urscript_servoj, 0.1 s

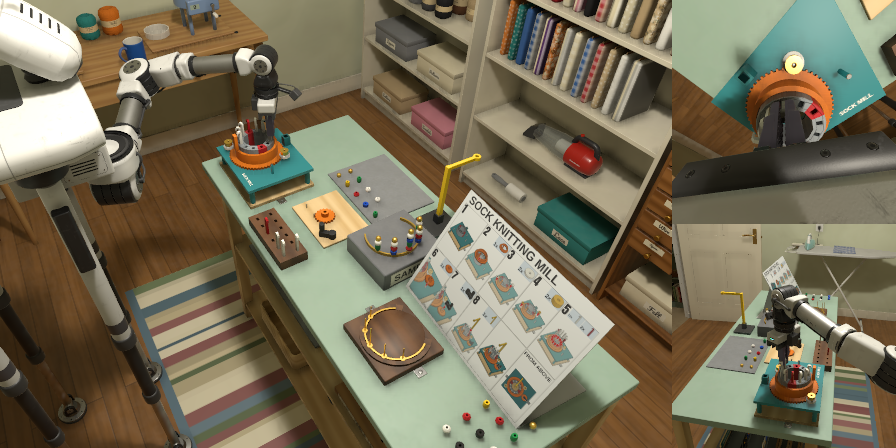R joints -67 102 77 105 75 100 -10, 698 109 155, 0 0 -100, -50 -87 0, 5. Torso joints 547. Base. Camera 179 -1167 1083, 36 62 -69, 86 -50 0
servoj([-1.1747, 1.7753, 1.3373, 1.8301, 1.3087, 1.7415, -0.1775])
rq_move(242)
set_torso([0.547])
set_base([0.000, 0.000, 0.0000])

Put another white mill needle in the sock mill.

servoj([-1.1745, 1.7743, 1.3389, 1.8305, 1.3097, 1.7408, -0.1777])
rq_move(208)
